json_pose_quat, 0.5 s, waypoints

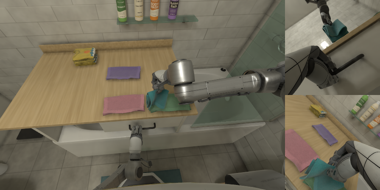R 533 -118 1024, 0 0 -100, 97 26 0, 5, tips 17 41 134, 25 61 135, 7 63 136, -11 56 132. L 452 -12 757, 91 -9 -40, -39 4 -92, 6, tips 16 -37 134, 25 -59 136, 7 -58 135, -11 -57 132. Base. Head -5 52. Camera 129 -8 1515, 61 -5 -79, -8 -100 0
{"right": {"position": [0.533, -0.118, 1.024], "rotation": [0.000, -0.609, -0.794, 0.001], "gripper": 0.005, "thumb": [0.017, 0.041, 0.134], "index": [0.025, 0.061, 0.135], "middle": [0.007, 0.063, 0.136], "ring": [-0.011, 0.056, 0.132]}, "left": {"position": [0.452, -0.012, 0.757], "rotation": [0.368, -0.560, 0.620, -0.408], "gripper": 0.006, "thumb": [0.016, -0.037, 0.134], "index": [0.025, -0.059, 0.136], "middle": [0.007, -0.058, 0.135], "ring": [-0.011, -0.057, 0.132]}, "base": [0.000, 0.000, 0.000], "head": [-0.085, 0.908]}

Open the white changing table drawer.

{"right": {"position": [0.534, -0.118, 1.023], "gripper": 0.000, "thumb": [0.018, 0.055, 0.129], "index": [0.024, 0.054, 0.132], "middle": [0.006, 0.058, 0.134], "ring": [-0.011, 0.057, 0.131]}, "left": {"gripper": 0.000, "thumb": [0.021, -0.073, 0.117], "index": [0.021, -0.039, 0.126], "middle": [0.006, -0.048, 0.129], "ring": [-0.011, -0.050, 0.129]}}
